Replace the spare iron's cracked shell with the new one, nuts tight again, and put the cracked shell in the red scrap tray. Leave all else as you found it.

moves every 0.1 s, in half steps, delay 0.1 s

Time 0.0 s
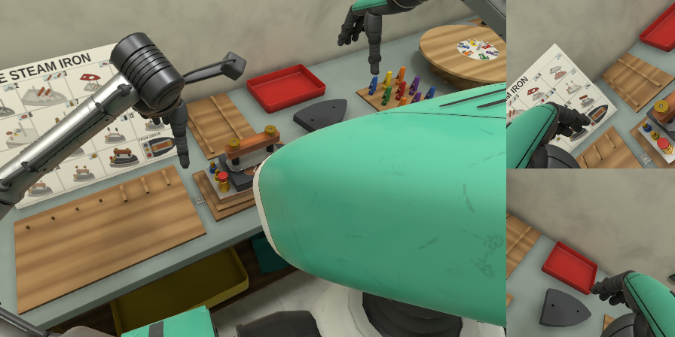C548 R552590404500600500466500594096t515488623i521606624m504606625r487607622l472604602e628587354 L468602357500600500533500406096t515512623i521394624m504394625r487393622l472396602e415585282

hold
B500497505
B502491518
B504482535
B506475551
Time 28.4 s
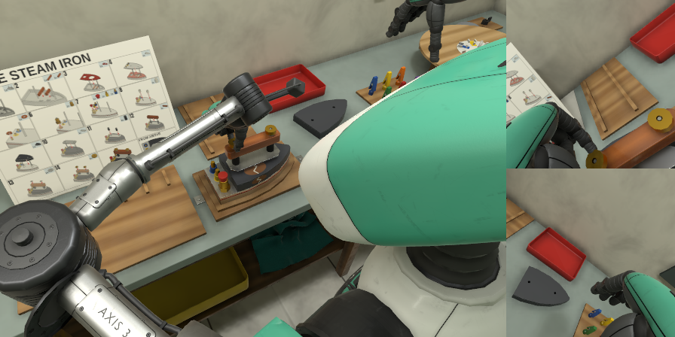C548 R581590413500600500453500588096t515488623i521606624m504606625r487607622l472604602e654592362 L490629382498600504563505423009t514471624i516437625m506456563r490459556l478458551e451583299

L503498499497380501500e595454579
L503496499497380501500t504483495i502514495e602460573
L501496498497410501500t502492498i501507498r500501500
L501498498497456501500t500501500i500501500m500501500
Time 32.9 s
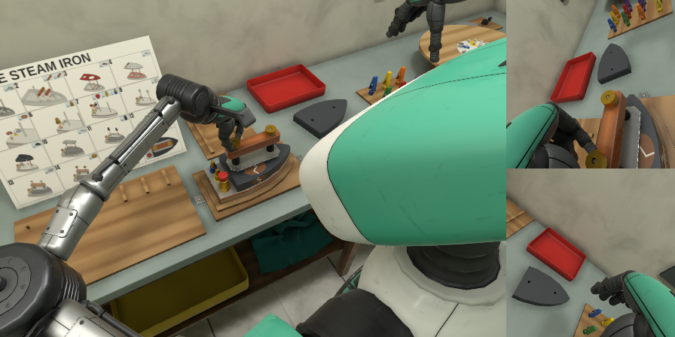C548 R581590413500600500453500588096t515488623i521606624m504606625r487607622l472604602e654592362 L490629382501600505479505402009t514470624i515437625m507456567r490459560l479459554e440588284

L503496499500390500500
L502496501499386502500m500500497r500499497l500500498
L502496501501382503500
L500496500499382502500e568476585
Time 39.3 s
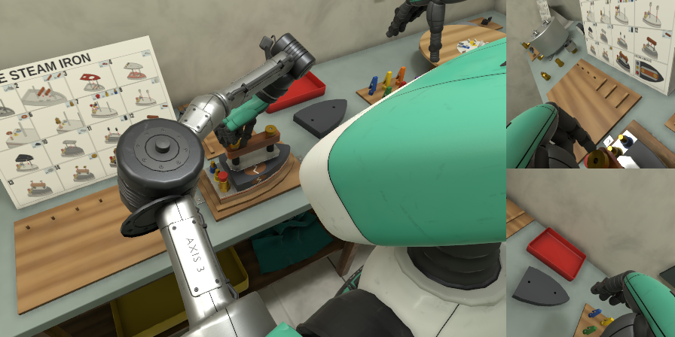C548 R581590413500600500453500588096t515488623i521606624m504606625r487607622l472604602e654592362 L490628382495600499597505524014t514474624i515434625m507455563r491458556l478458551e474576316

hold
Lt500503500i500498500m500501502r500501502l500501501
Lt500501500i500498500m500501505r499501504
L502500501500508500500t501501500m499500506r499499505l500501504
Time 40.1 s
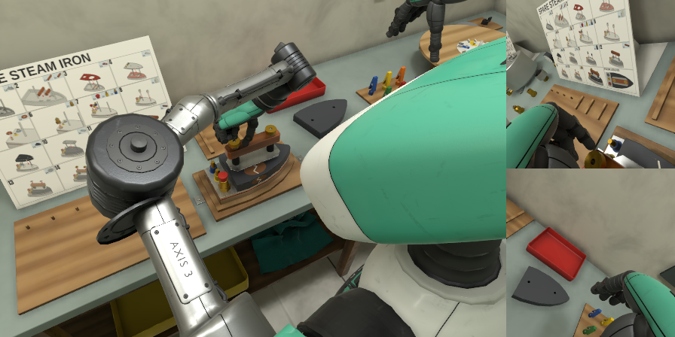C548 R581590413500600500453500588096t515488623i521606624m504606625r487607622l472604602e654592362 L490628382495600501591505459019t515477624i515429625m506456570r490460564l479461558e464569307

L499498497500626500500r500500502l500500502
L499498497500626500500m500500502
L499500497500620500500m500500502l500500501e429532418
L498498499503614499500m500500502
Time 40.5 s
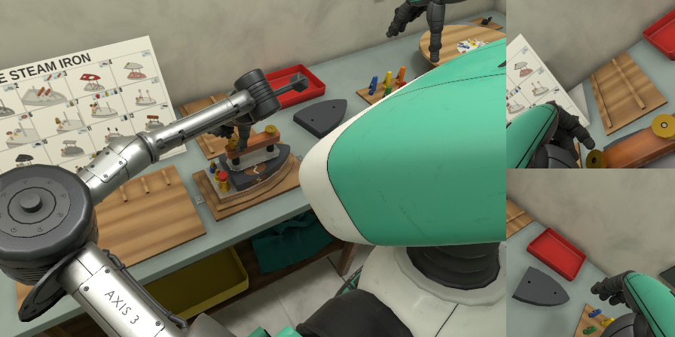C548 R581590413500600500453500588096t515488623i521606624m504606625r487607622l472604602e654592362 L490628382497600503536504407019t515477624i515429625m506456572r490460566l478461559e447573290

L497500501503606499500
L497500501501598498500m500500501
L497500503501594498500
L499498504501592498500
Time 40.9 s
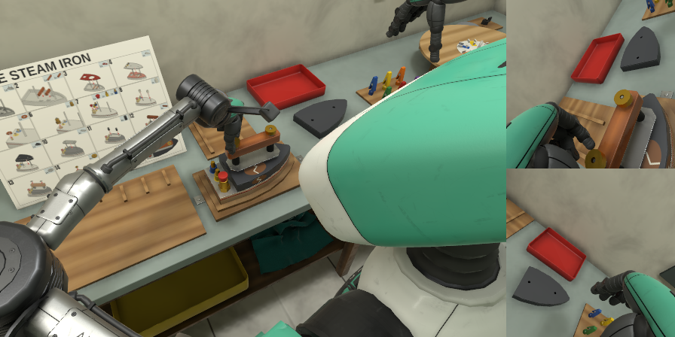C548 R581590413500600500453500588096t515488623i521606624m504606625r487607622l472604602e654592362 L490628382500600505459504409019t515477624i515429625m506456574r490460566l478461560e441582283

L499500504501592498500e506582532
L499500502499598497500t500496500i500504500e523590555
L497504501497612497500t500495500i500509500
L500502500499604497500i500507500
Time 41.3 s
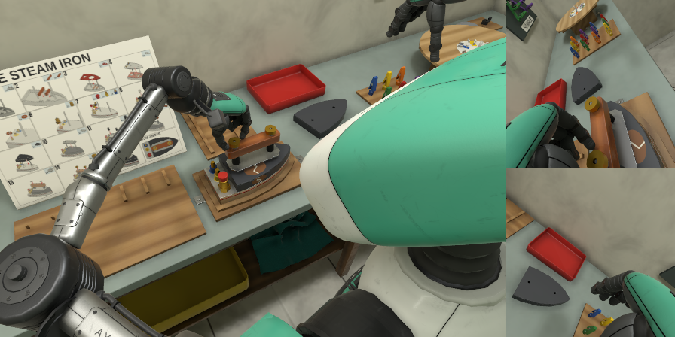C548 R581590413500600500453500588096t515488623i521606624m504606625r487607622l472604602e655592362 L490628383503600503413504451015t515474624i515433625m506456574r490460566l478461560e446597293

L504500501501562498500t500496500i500505500
Lt500496500i500499500
Lt500495499i501505499
Lt500489497i501511497m500500497r500499498l501500498
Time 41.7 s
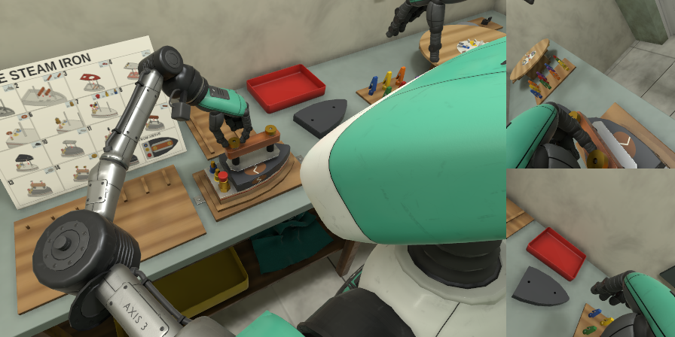C548 R581590413500600500453500588096t515488623i521606624m504606625r487607622l472604602e654592362 L490628383505600502403505476011t515472625i515436626m506456574r490460566l478461560e450598299

L500500500498482499500t502484495i503518494r500500497
L500500500499436502500m500500497l501500497
L499498497499398502500t502482495i503517495m500500497r500500497e447482420
L499498496502390501500i502516495m500500497r500500497l501500497
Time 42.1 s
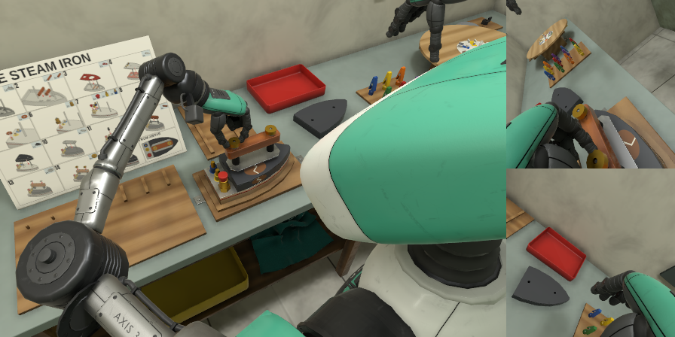C548 R581590413500600500453500588096t515488623i521606624m504606625r487607622l472604602e655592362 L490628383503600503426504433009t514471624i516437625m507456570r490460562l479461556e444597291

L499498496503396499500m500500497r500500497
L501498498503400499500t503484495i502518494m500500497r500500497l500500498
L501498498501402498500m500500497r500499497l500500498
L501498498500400500500
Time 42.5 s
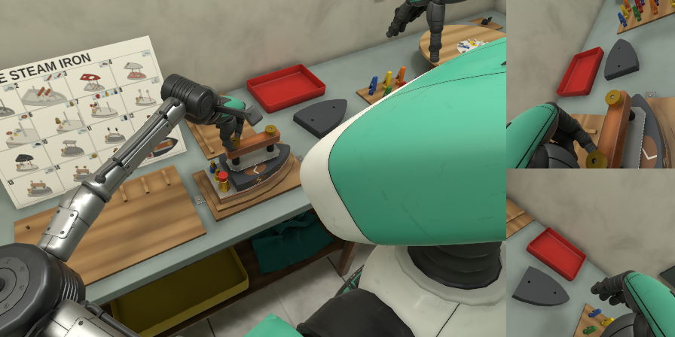C548 R581590413500600500453500588096t515488623i521606624m504606625r487607622l472604602e655592362 L490628382501600505487505401009t514470624i515437626m507456566r490460559l479461554e441589284

L501498498500390500500t504484495i503517494m500500497r500499498l500499498
L503498499499382502500
L503498499499376502500
L503498499499374502500m500499499r499499499l500499499e572476591
